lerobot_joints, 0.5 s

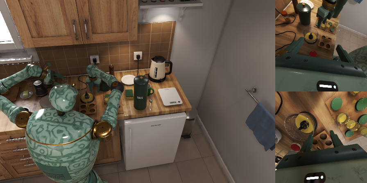R joints 114 7 -100 67 141 -103 -87, 555 -7 137, 0 6 -100, -4 -100 -6, 56. L joints 131 72 -99 119 -72 64 146, 456 193 279, 33 -71 -62, -89 -45 5, 110. Torso joints 299. Base. Camera -591 -523 1215, 74 10 -67, 16 -99 2
{"right_j1.pos": 114.0, "right_j2.pos": 6.9, "right_j3.pos": -100.2, "right_j4.pos": 67.0, "right_j5.pos": 140.8, "right_j6.pos": -103.2, "right_j7.pos": -86.8, "right_grip.pos": 51, "left_j1.pos": 130.7, "left_j2.pos": 71.9, "left_j3.pos": -98.8, "left_j4.pos": 118.9, "left_j5.pos": -72.3, "left_j6.pos": 64.3, "left_j7.pos": 146.4, "left_grip.pos": 100, "t1.pos": 299.1, "forward.pos": 0.0, "left.pos": 0.0, "turn_left.pos": 0.0}

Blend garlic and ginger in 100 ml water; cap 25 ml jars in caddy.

{"right_j1.pos": 111.2, "right_j2.pos": 0.0, "right_j3.pos": -100.5, "right_j4.pos": 57.4, "right_j5.pos": 139.1, "right_j6.pos": -101.2, "right_j7.pos": -83.7, "right_grip.pos": 51, "left_j1.pos": 130.7, "left_j2.pos": 71.9, "left_j3.pos": -98.7, "left_j4.pos": 118.8, "left_j5.pos": -72.2, "left_j6.pos": 64.3, "left_j7.pos": 146.2, "left_grip.pos": 100, "t1.pos": 299.1, "forward.pos": -0.1, "left.pos": -0.2, "turn_left.pos": 0.0}
